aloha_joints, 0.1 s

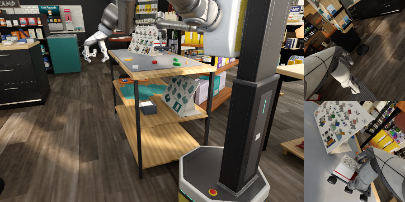R joints 72 28 -57 70 36 -105 99, 805 -181 984, 0 0 -100, 58 -81 0, 57, tips 12 12 134, 25 86 135, 7 86 135, -11 87 131. L joints 81 126 -110 140 43 -60 99, 393 591 990, 0 0 -100, -64 -77 0, 33, tips 14 -17 124, 16 -84 125, 7 -47 80, -11 -44 71. Torso joints 699. Base. Camera -523 960 1167, 73 -56 -38, -62 -79 -2
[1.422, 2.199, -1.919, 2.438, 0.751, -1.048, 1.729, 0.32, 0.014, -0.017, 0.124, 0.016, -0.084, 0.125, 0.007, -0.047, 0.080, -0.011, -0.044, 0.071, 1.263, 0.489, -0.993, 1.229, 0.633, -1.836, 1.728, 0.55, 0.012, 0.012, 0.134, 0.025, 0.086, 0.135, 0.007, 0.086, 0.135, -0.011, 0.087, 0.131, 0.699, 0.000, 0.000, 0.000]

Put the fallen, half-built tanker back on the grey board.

[1.422, 2.199, -1.919, 2.438, 0.751, -1.049, 1.730, 0.32, 0.014, -0.016, 0.124, 0.016, -0.084, 0.125, 0.007, -0.047, 0.080, -0.011, -0.044, 0.071, 1.264, 0.490, -0.992, 1.228, 0.633, -1.837, 1.727, 0.41, 0.012, 0.048, 0.126, 0.023, 0.066, 0.132, 0.006, 0.075, 0.133, -0.011, 0.083, 0.131, 0.699, 0.004, 0.008, -0.004]
